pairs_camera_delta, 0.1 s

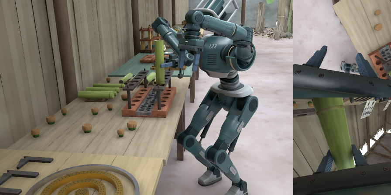R 70 -179 1681, -83 20 -51, 55 22 -81, 47. L 177 -132 1319, -11 97 22, -57 -24 79, 77. Base. Camera 1350, -5 -95 -30

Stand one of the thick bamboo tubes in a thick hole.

R: position x=+1 y=+24 z=+7 rotation rx=+0.2 ry=+0.1 rz=-0.4 grip=-10 | L: position x=+0 y=+0 z=+0 | base forward=+0 left=+0 turn_left=+0.0
